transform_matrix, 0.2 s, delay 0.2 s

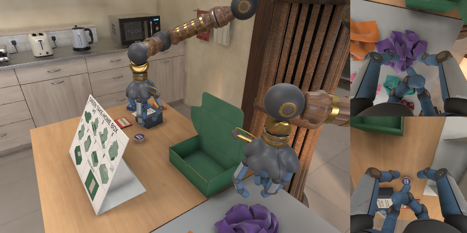R 667 -294 980, 0 0 -100, 73 -69 0, 0, tips 0 -45 179, 44 0 179, 0 -26 114, -6 0 176. L 647 283 981, -1 2 -100, -69 -73 0, 0, tips 0 45 179, 45 0 179, 0 25 114, -5 0 175. Base. Camera 1115 473 1487, -55 -67 -50, -77 64 -1
right matrix: 0.688 0.725 0.004 0.667 0.725 -0.688 -0.001 -0.294 0.002 0.003 -1.000 0.980; gripper: 0.000; thumb: 0.000 -0.045 0.179; index: 0.044 0.000 0.179; middle: 0.000 -0.026 0.114; ring: -0.006 0.000 0.176
left matrix: 0.727 -0.687 -0.011 0.647 -0.686 -0.727 0.016 0.283 -0.019 -0.004 -1.000 0.981; gripper: 0.000; thumb: 0.000 0.045 0.179; index: 0.045 0.000 0.179; middle: 0.000 0.025 0.114; ring: -0.005 0.000 0.175
base: 0.000 0.000 0.000

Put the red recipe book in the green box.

right matrix: 0.688 0.726 0.008 0.667 0.726 -0.688 -0.004 -0.290 0.003 0.009 -1.000 0.981; index: 0.045 0.000 0.179; middle: 0.000 -0.025 0.114; ring: -0.005 0.000 0.176
left matrix: 0.728 -0.686 -0.007 0.646 -0.686 -0.728 0.012 0.286 -0.014 -0.004 -1.000 0.980; thumb: 0.000 0.046 0.180; middle: 0.001 0.025 0.114; ring: -0.005 -0.001 0.175
base: -0.002 0.003 0.002
